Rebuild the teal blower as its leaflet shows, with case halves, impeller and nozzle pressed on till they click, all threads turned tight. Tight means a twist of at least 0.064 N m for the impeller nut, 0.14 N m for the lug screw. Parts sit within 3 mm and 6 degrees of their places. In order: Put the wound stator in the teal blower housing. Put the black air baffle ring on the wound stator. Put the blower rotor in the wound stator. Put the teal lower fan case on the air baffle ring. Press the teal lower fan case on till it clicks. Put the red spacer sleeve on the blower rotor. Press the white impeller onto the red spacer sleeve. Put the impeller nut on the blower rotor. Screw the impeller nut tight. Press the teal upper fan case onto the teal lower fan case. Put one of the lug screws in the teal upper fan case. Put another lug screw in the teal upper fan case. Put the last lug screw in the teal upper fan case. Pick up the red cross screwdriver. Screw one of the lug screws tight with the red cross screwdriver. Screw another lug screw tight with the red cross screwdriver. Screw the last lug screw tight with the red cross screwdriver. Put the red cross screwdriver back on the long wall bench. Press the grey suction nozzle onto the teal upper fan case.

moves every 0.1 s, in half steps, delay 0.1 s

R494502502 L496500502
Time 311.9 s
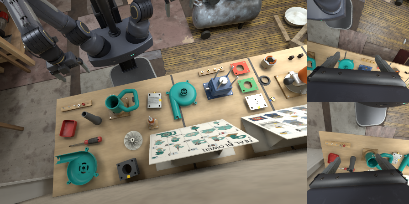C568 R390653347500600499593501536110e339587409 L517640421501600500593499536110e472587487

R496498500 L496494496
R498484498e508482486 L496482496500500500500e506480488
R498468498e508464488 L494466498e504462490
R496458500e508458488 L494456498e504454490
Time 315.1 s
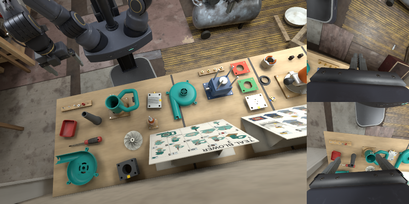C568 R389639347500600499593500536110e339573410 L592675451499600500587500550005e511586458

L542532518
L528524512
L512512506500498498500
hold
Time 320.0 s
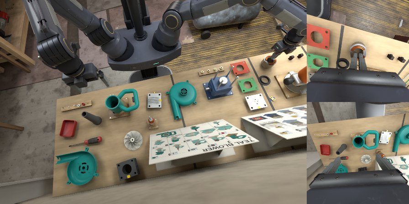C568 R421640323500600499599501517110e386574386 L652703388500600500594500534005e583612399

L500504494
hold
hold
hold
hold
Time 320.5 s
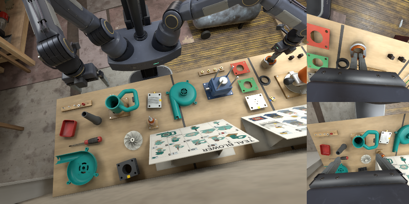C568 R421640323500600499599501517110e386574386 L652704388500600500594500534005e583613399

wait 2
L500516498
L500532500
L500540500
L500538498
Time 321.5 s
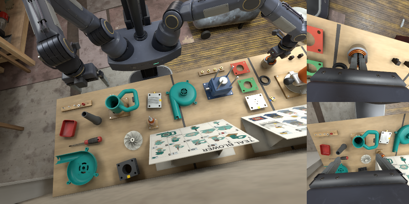C568 R421640323500600499599501517110e386574386 L652714388500600500594500534005e585618398

hold
L498502496500500500515
hold
hold
L500502498
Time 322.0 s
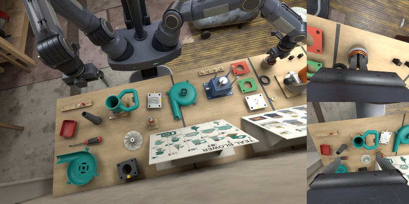C568 R421640323500600499599501517110e386574386 L652714388500600500594500534013e585618398

hold
hold
hold
hold
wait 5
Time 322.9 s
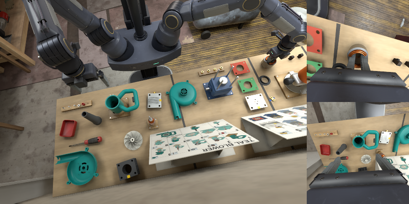C568 R421640323500600499599501517110e386574386 L652714388500600500594500534016e585618398

hold
hold
hold
hold
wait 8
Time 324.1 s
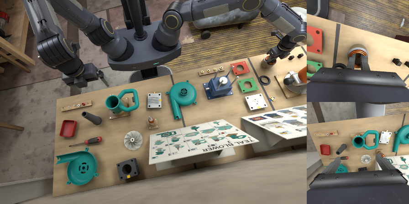C568 R421640323500600499599501517110e386574386 L652714388500600499594500534016e585618398

hold
hold
hold
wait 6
L498482498
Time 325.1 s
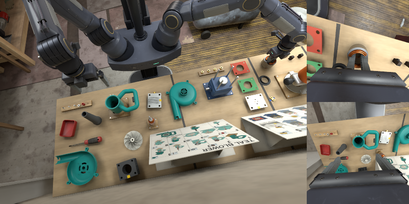C568 R421640323500600499599501517110e386574386 L652714388500600500594500534016e585618398

L496460498500504500500
L488434500500512500500
L474424500502520500500
L450428496500526500500
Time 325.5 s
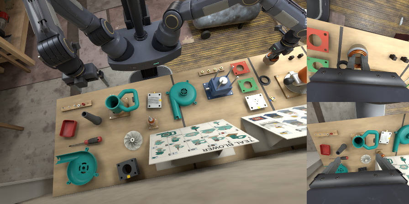C568 R421640323500600499599501517110e386574386 L650704389500600500596500529016e583612399

L424442490500528500500
L406460486500528500500
L398474484500528502500
L394484484502530502500
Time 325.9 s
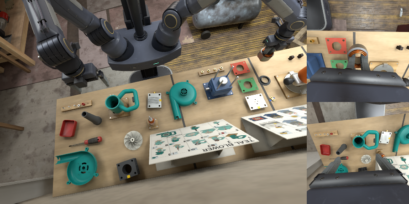C568 R421640323499600499599501517110e386574386 L633693387501600499600499508016e572596403

L394486484502530500500
L396488482500528500500
L394488482500528502500
L392488482500530502500
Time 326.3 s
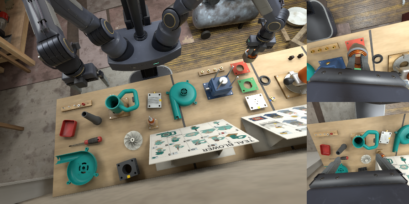C568 R421640323499600499599501517110e386574386 L611689384501600499599499486016e559584409

L392486482500530502500
L394486482502528500500
L394488482502528500500
L394488482500530502500
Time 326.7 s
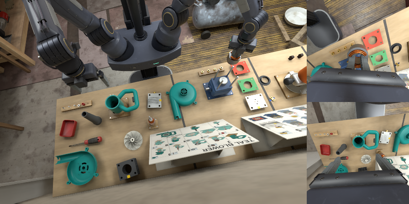C568 R421640323499600499599501517110e386574386 L587686381501600500593499464016e549577416

L394488482500530502500
L396488482502528502500
L394488478502528502500
L398488474500528500500
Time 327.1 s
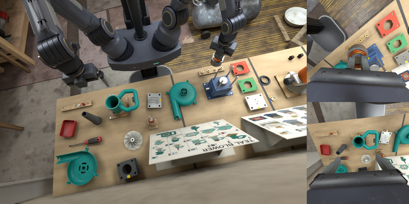C568 R421640323500600499599501517110e386574385 L564684378500600500583499444016e542573423

L400486468500530500500
L402486460502530502500
L404486454502528502500
L404486450500528500500
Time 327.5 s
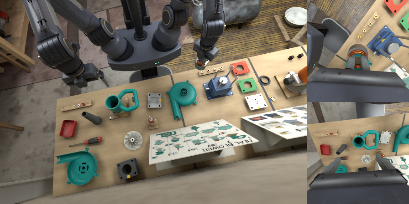C568 R421640323500600499599501517110e386574385 L542681371500600499568499427016e541573425

L408486448500528500500
L406484444500530500500
L406484444500530502500
L408484446500528502500
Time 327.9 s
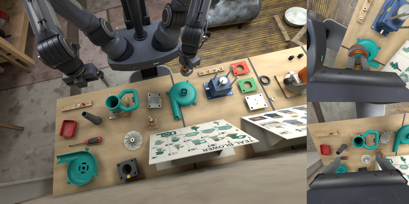C568 R421640323500600499599501517110e386574385 L522677361501600499551499414016e543574414

L406484446500528500500
L406484446500530500500
L404484444500530502500
L404484444500530502500
